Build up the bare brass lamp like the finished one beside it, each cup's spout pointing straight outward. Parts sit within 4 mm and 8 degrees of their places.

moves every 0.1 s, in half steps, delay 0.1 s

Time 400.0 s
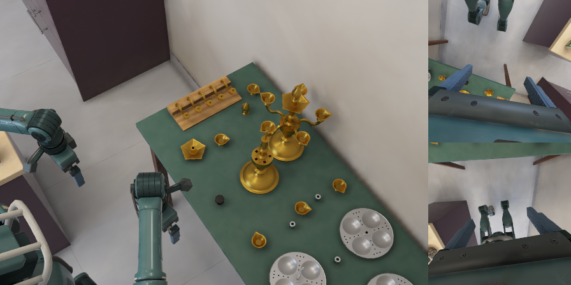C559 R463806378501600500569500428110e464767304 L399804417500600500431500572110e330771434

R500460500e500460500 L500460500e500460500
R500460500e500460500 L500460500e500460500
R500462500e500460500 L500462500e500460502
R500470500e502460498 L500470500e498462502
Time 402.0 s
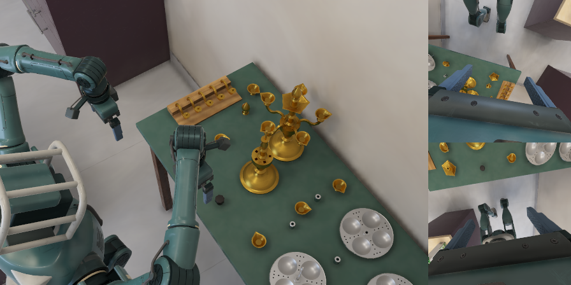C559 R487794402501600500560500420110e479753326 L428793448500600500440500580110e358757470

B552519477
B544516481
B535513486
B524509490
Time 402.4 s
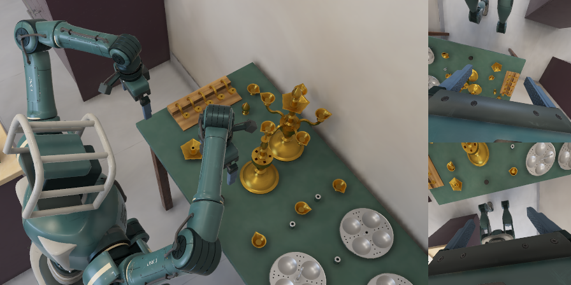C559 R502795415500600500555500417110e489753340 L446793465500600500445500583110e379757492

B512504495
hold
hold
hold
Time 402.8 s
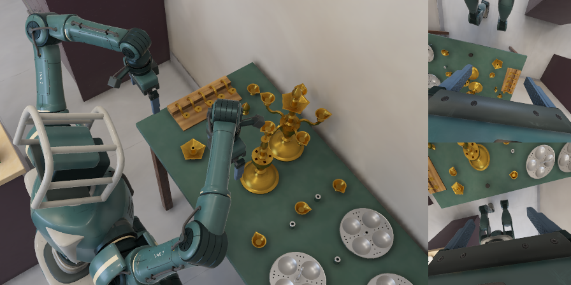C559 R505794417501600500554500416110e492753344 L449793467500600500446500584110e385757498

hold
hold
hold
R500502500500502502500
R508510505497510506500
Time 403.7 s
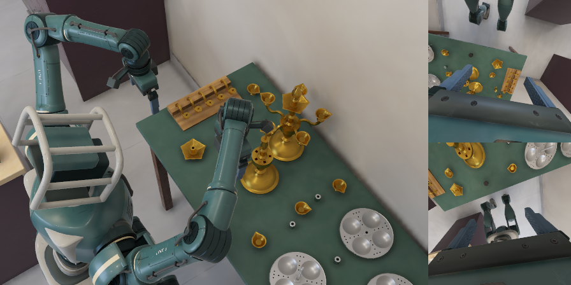C559 R509799419489599496540500408098e496756350 L449793467500600500446500584110e385757498

R555574538490566553500e559570553
R560578545499570556500e571596536
R562578547505570558500
R566576551513570555500e560610503
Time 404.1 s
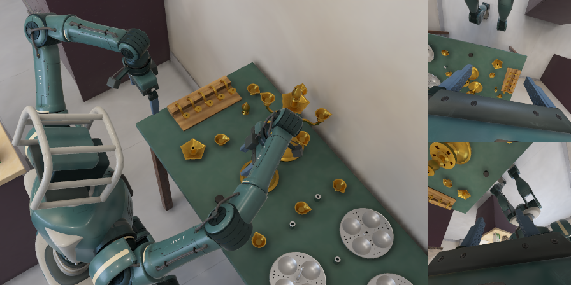C559 R520814427451587504494501400062e509771361 L449793468500600500446500584110e385757498

R569572554520570552500e551608488
R571566554526570548500
R573560552532566543500
R566552547533560535500
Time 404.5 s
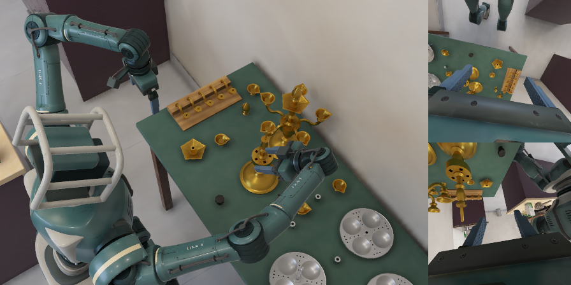C559 R537831440433555550440500420060e521799358 L450793467500600500446500584110e385757498

R557544539530550526500
R538534527523538516500
R526528518517526511500
R513516509510514505500
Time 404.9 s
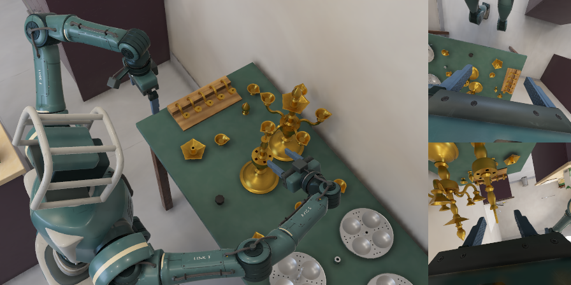C559 R547840447447531579417499444060e523810352 L450793467500600500446500584110e385757498

hold
hold
hold
hold
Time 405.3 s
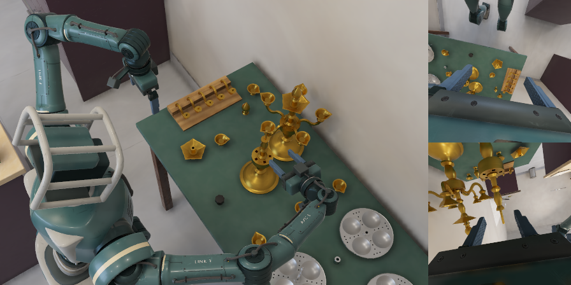C559 R549842448449528582415500447060e523811352 L449793467500600500446500584110e385757498

hold
R489506517
R477512538
R465520559e497502530
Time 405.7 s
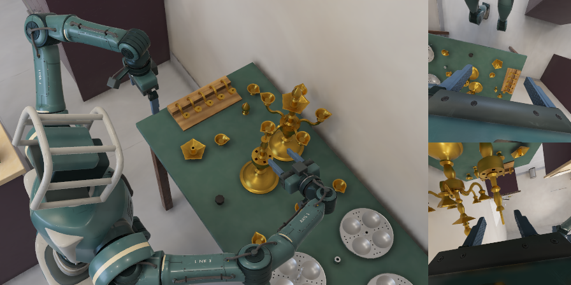C559 R547842450449528582415500447060e523811352 L449793467500600500446500584110e385757498

R458522572500500500486e495504539
R458522570e496506543
R465520559
R474516544
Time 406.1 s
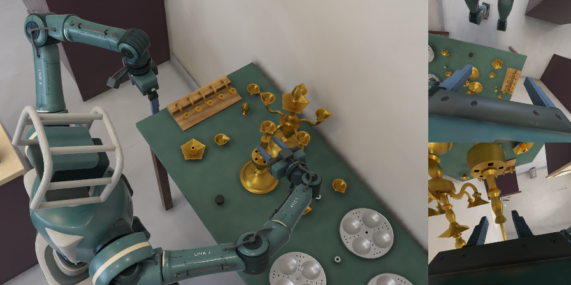C559 R539847464449528582415500447046e523813360 L449793467500600500446500584110e385757498

R483510532
R489506515
R496502504
hold
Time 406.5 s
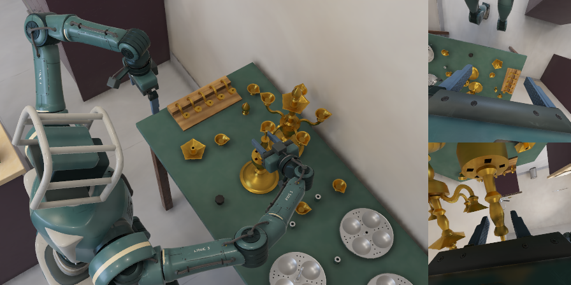C559 R535849470449528582415500447046e522814365 L449793468500600500446500584110e385757498

R502500500500500500460
R500500500500500500460
R500500500500500500460
R500500500500500500464
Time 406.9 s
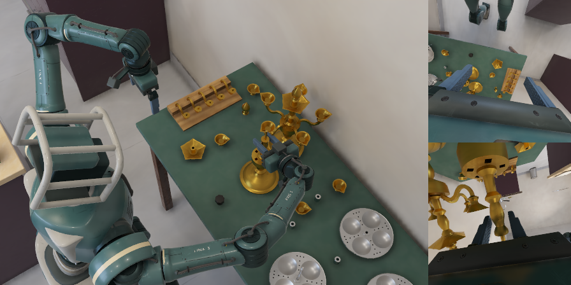C559 R535849470449528582415500447027e522814365 L449793467500600500446500584110e385757498

hold
hold
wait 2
R500484500
R500472500
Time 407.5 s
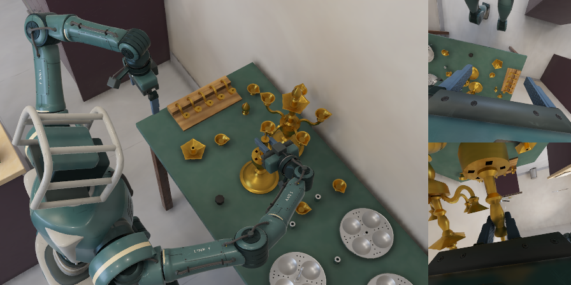C559 R535849470449528582415500447023e522815365 L450793467500600500446500584110e385757498

R500454500
R500436500
R498418500
R496410496
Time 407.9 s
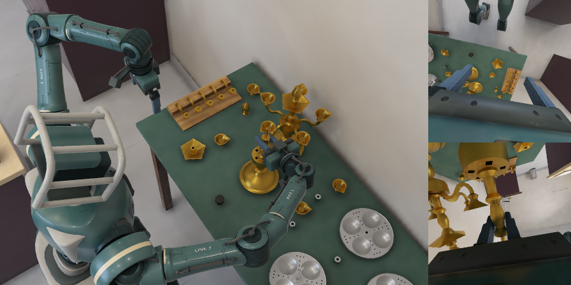C559 R536846470449529581415498447023e522812364 L450793468499600500446500584110e385757498

R473430486506494499500
R444456477506486499500e501472470
R420480477502480502500e500478476
R416478485501480506500
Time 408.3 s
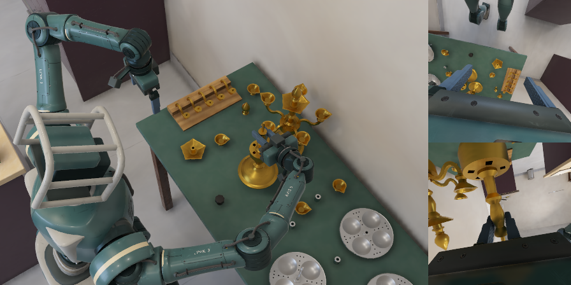C559 R528837467444529578419501442023e522805359 L450793468500600500446500584110e385757498

R417474495502482502500
R422472501504482500500
R428472502504484500500
R430472502504484500500
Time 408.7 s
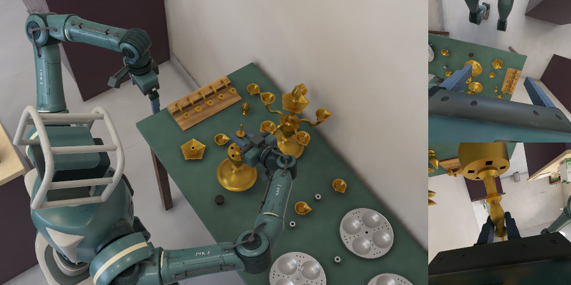C559 R511836466434528569428499431023e522804358 L450793468500600500446500584110e385757498

R436470501502486500500e497484510
R444472501502488500500e497484512
R452476498502490500500e499490508
R459478495502492502500e498490504
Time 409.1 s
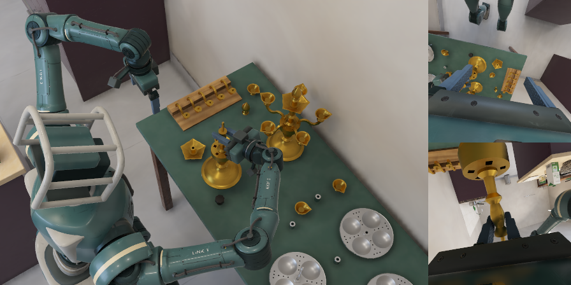C559 R498834466427528562435499424023e522802360 L450793468500600500446500584110e385757498

R467480493502494502500e498490500
R473484492e500494498
R486484495e500492496
R496482496502500500500e500494500
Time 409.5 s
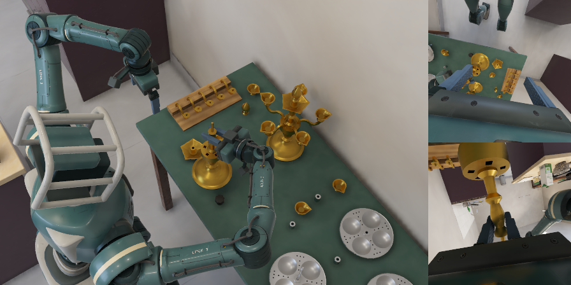C559 R491834466425528560438499422023e522802360 L450793468500600500446500584110e385757498

Re500496500
hold
R498482498
R496494498
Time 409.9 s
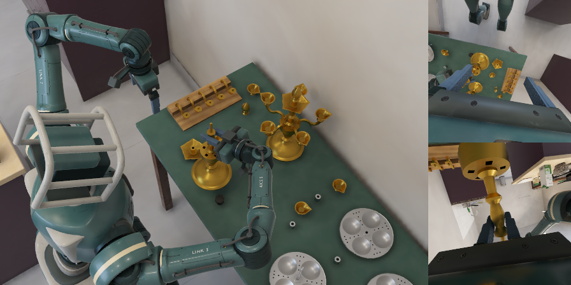C559 R491835465425528559438499422023e522801360 L450793468500600500446500584110e385757498

R494508499
R494524499502500502500
R494532497e502520506
R496532498e502522506
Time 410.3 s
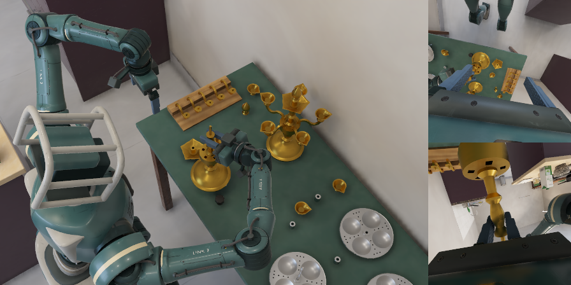C559 R491839465425527560438500422023e522805360 L450793468500600500446500584110e385757498

R498524498e501516508
R500512498e500506502
R498512498502500500523
hold
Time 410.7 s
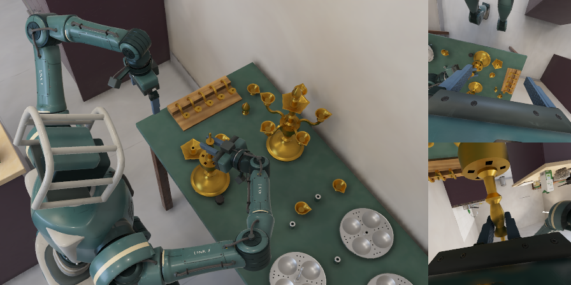C559 R490849465425527560438500422023e523810361 L450793468500600500446500584110e385757498

R498504498
hold
hold
hold
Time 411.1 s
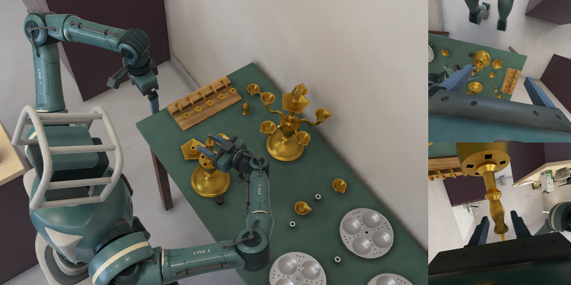C559 R490848465425527560438501422046e523810361 L450793468500600500446500584110e385756498

hold
hold
hold
R500478500 L503516512500506502460
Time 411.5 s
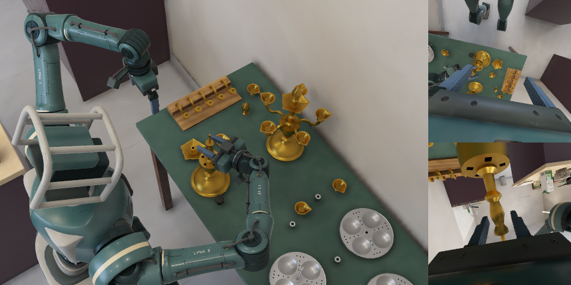C559 R490849465425527560438500422046e523810361 L450793468500600500446500584110e385757498

R500454500 L508538525498514502460
R502428502 L513562541497526506460
R506418498498498498500e493448493 L516576553497536508460
R523424482493492491500e489438493 L517592563497544510460
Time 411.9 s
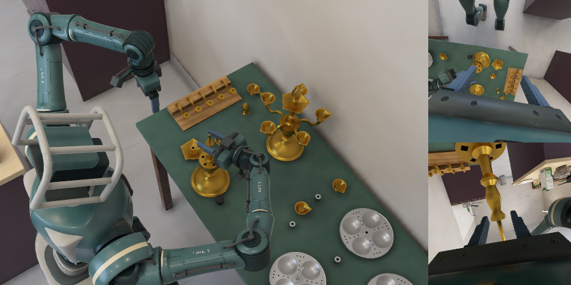C559 R490840465425527560438500422046e522806360 L451800472497600499455500589089e386761503

R545446464489486483500e488442497 L518602569497550512460
R572486444482478471500e487454507 L520604571497552514460e529550534
R590522428477470464500e488468519 L522606572499552514467e532546527
R600538421477468460500e490480525 L522606574501552512500e532546523
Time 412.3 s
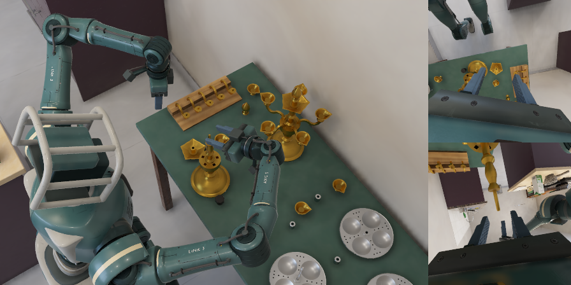C559 R499829458424541550446501416046e520794359 L455821487488599498489500599053e392772511

R600542419478468458500e492488527 L520606575501552512500e534546519
R600542419480468455500e494492523 L520604575503550512500e537546515
R602542419484468455500e494496521 L520606575505552514500e541544515
R604542421486468455500e495496514 L522606574507552511500e539544509
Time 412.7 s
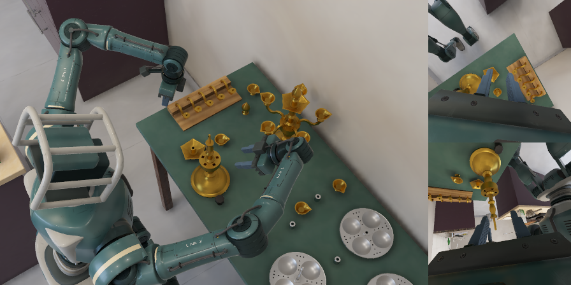C559 R520837441433570525466501406046e518790364 L459845503478597505526501596029e399782515

R606542421488466455500e500504504 L522606576509554511500e539544505
R606538423492466454500e505508492 L522602574509554509500e535552507
R608538423496468454500 L522600570509552509500e529562510
R606536427498468454500e507506467 L519592559509546507500
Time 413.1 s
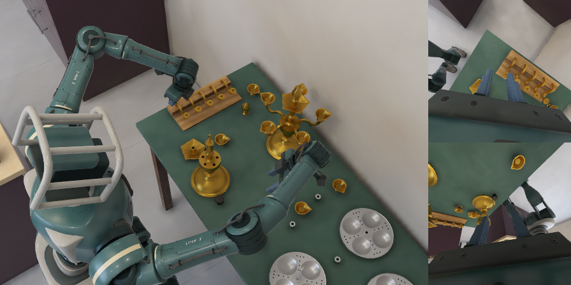C559 R543845425456590505489500401046e518791365 L464867519474595519561501579029e408793517

R603532433498470454500e509510461 L516580547508538505500
R591530442501472460500e510516457 L511564531506528501500e512540501
R578524453503476466500 L507550515504516502500e501544506
R559520465504482474500 L503528508504508500500e500528504
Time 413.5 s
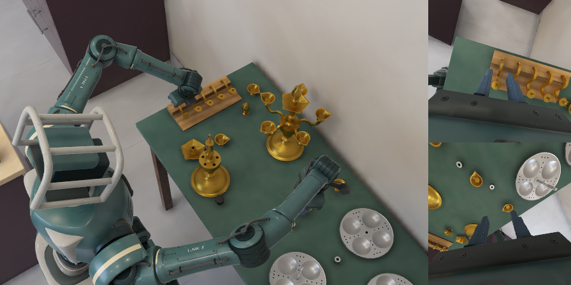C559 R564852410486599498511500401046e520793357 L467885529477592531581501559029e412803518

R542516476503490484500
R521510486501496492500
R508504495
hold
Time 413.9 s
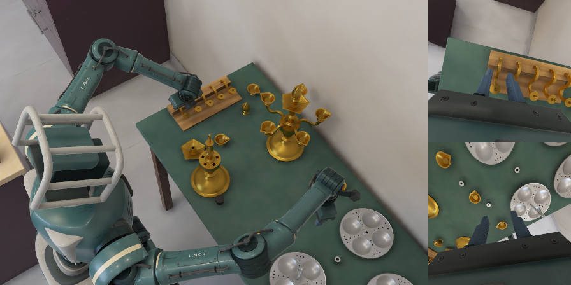C559 R574855405500600500520500402046e521794352 L467889530478591534583500556029e412807519

hold
L500518500
L498538500500500500490
L498552500
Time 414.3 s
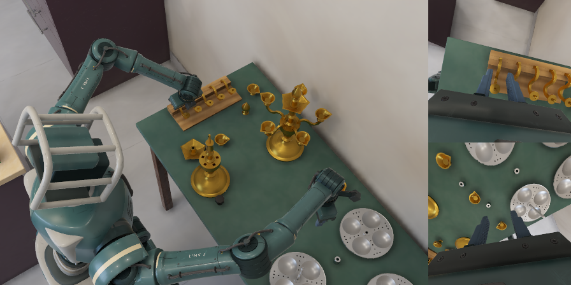C559 R574855405500600500520500402046e521794352 L467891530478592534583500556029e413809519

L498550502500502500500
L500542500
L500530500
L500516500
